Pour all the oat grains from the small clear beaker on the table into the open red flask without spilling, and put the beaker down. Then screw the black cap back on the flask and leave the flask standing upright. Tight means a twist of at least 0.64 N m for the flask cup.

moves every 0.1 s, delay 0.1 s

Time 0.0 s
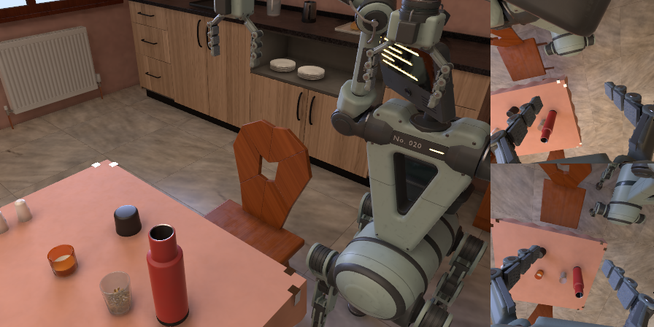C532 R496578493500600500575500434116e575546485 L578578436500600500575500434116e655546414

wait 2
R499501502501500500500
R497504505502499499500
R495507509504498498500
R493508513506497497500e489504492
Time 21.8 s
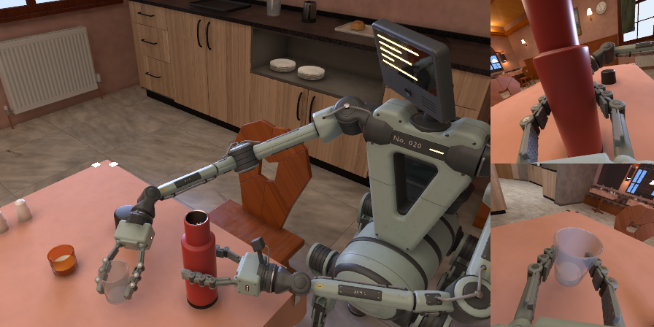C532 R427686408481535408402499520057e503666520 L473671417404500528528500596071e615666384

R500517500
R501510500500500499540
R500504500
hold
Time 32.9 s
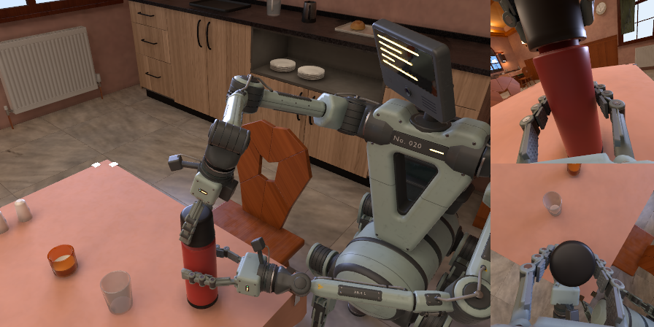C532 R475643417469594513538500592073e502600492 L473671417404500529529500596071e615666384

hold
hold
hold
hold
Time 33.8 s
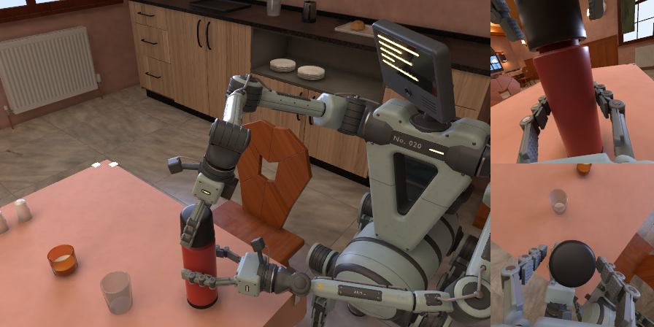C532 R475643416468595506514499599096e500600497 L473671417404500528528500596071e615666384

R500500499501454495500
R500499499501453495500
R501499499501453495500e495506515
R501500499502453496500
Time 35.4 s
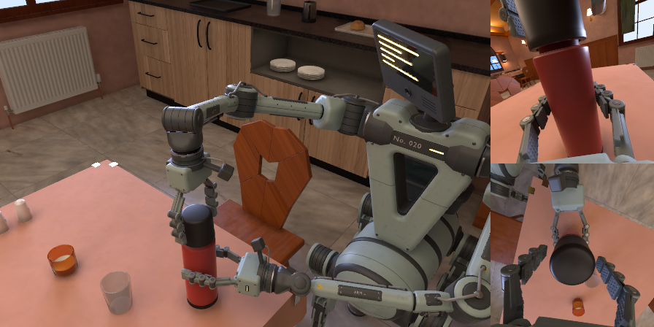C532 R476642416504600497463499407096e499606495 L473671417404500528528500596071e615666384

R500500500502463504500
R500500500501474503460
R500500500500486501500
hold
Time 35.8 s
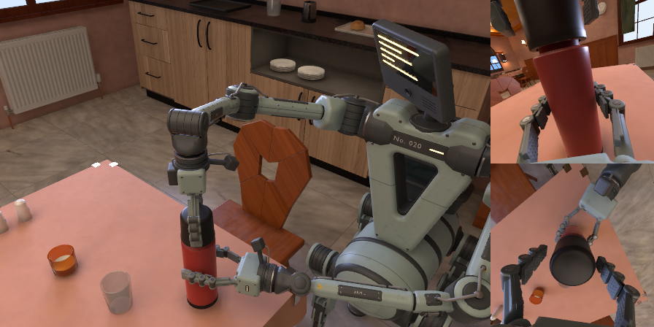C532 R476642416500600500512500401096e500606494 L473671417404500528528500596071e615666384

hold
hold
hold
hold
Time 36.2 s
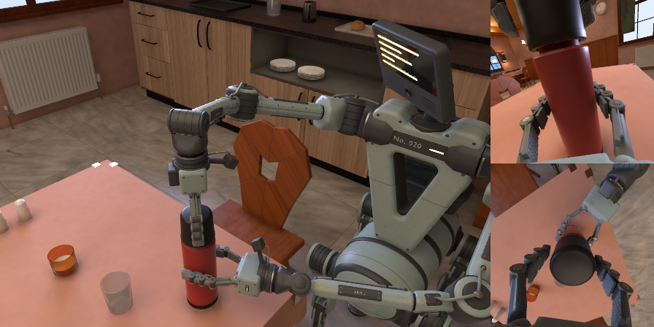C532 R476642416500600500513500401074e500606494 L473671417404500528528500596071e615666384

hold
hold
hold
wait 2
R500501500501513500500
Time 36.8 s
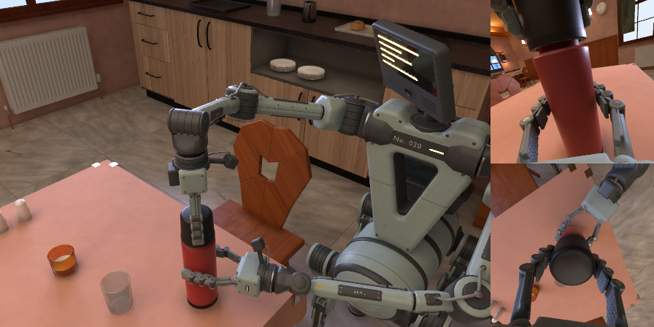C532 R476642416500600500513500401072e500606494 L473671417404500528528500596071e615666384

R500501500501528500500
R500501501501541501500
R500502501501551501500
R499502500501555500500e501496500
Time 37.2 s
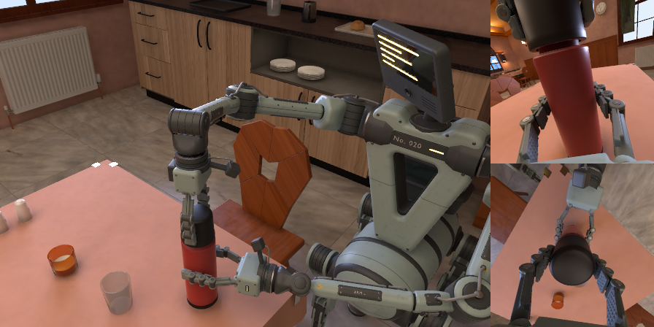C532 R476643416500600500455500411072e500606494 L473671417404500529529500596071e615666384

R499502500501556500500
R500502500501556500500
R500502501501555500500
R500502501501556500500
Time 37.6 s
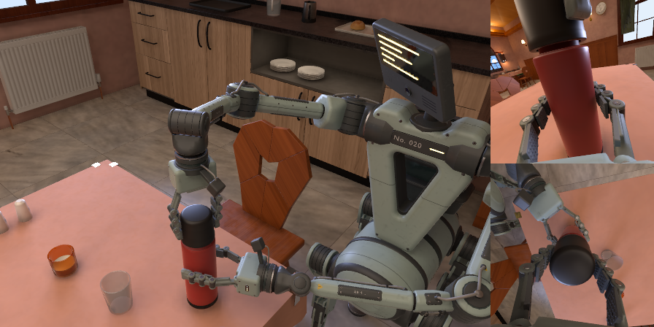C532 R475643416500600500403500475072e500605494 L473671417404500529529500596071e615666384

R500502500501556500500
R500502500501556500500
R500502500500556500500
R499502500500556500500e501496501
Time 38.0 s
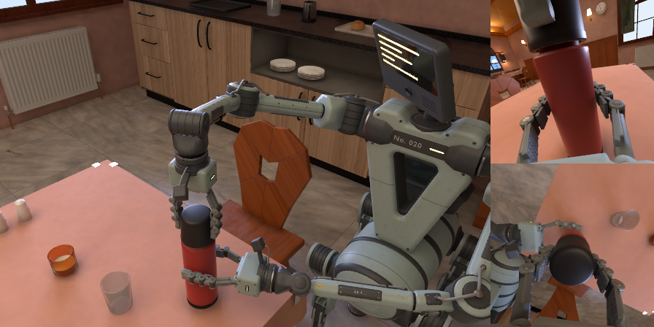C532 R476643416500600500418500558072e500604494 L473671417404500529529500596071e615666384

R499502500501556500500
R500502500501556501500 L500500500
R500502500501556501500
R499502501500556501500
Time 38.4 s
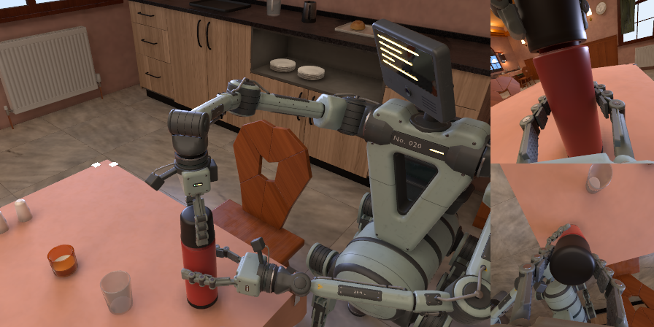C532 R476643416500600500490500600072e500603495 L473671417404500529529500596071e615666384

R499502500501555501500
R499502500501550500500
R500502500501543500500
R500502501501536500500
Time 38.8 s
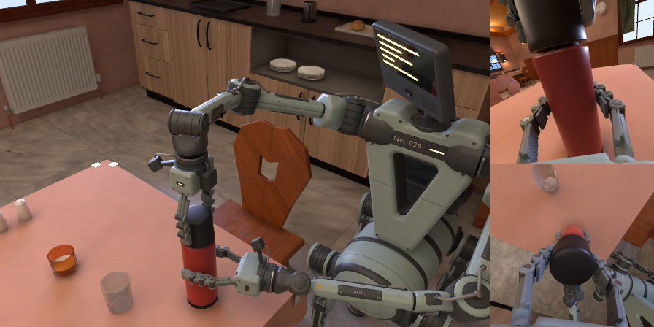C532 R476643416500600500561500580072e500602495 L473671417404500529529500596071e615665384

R499502500501531500500e502495500
R499502500501527500500
R499502500501523500500
R499502500500520500500
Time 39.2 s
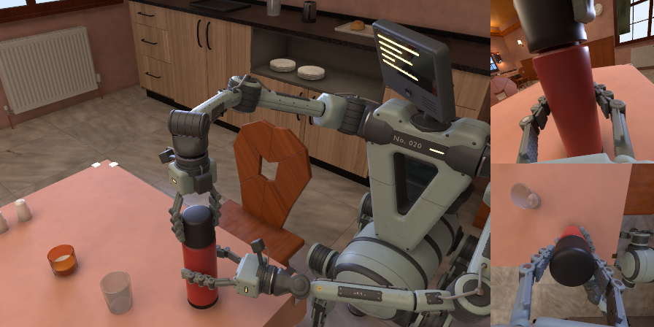C532 R476643416501600501585499552071e501601495 L473671417405500531531500595071e614664383

R499502500500517501500
R498502500500511501500
hold
hold
